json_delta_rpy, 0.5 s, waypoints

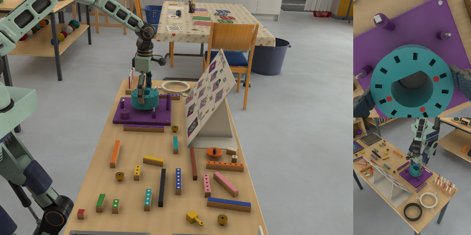R 434 441 80, 1 -2 -100, 0 -100 2, 119. Base. Camera 770 -889 686, -13 88 -46, 99 17 4

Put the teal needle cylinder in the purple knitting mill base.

{"arm": {"position": {"x": -1.9, "y": -1.8, "z": -1.8}, "rotation": {"roll": 0.5, "pitch": 0.6, "yaw": 0.1}, "grip": 0.79}}
